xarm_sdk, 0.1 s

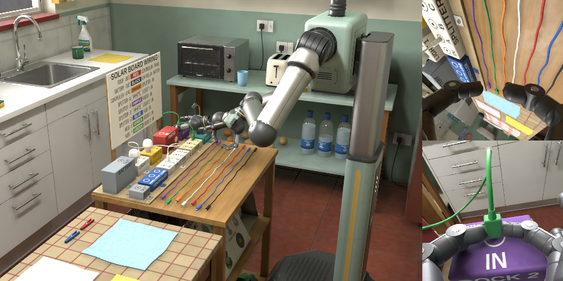R 791 -31 67, 96 8 -27, 6 -99 -9, 10, tips 0 -14 127, 23 77 145, 0 14 131, -23 77 145. L 438 234 129, 45 46 -77, -88 9 -46, 20, tips 0 20 129, 23 -103 129, 0 -17 131, -23 -98 133. Base. Camera -406 2016 947, 41 -83 -37, -90 -44 1
right.set_servo_cartesian([790.5, -31.1, 66.9, -160.5, -73.5, -15.5])
right.set_gripper_position(70)
right.move_thumb(0.0, -13.8, 127.5)
right.move_index(23.0, 77.4, 144.8)
right.move_middle(0.0, 14.3, 131.1)
right.move_ring(-23.0, 77.2, 145.3)
left.set_servo_cartesian([438.0, 234.1, 129.3, -148.9, 26.2, -80.6])
left.set_gripper_position(132)
left.move_thumb(0.0, 19.8, 128.9)
left.move_index(23.0, -102.6, 128.9)
left.move_middle(0.0, -17.5, 130.8)
left.move_ring(-23.0, -98.3, 132.9)
base.move(0.0, 0.0, 0.0)

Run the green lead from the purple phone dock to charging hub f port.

right.set_servo_cartesian([790.1, -31.1, 65.3, -160.0, -73.5, -16.0])
right.set_gripper_position(67)
right.move_thumb(0.0, -14.0, 126.7)
right.move_index(23.0, 78.2, 144.9)
right.move_middle(0.0, 13.8, 130.6)
right.move_ring(-23.0, 77.2, 145.4)
left.set_servo_cartesian([438.0, 234.2, 129.1, -149.0, 26.2, -80.6])
left.set_gripper_position(136)
left.move_thumb(0.0, 20.2, 129.2)
left.move_index(23.0, -103.1, 129.6)
left.move_middle(0.0, -18.4, 131.2)
left.move_ring(-23.0, -102.2, 129.2)
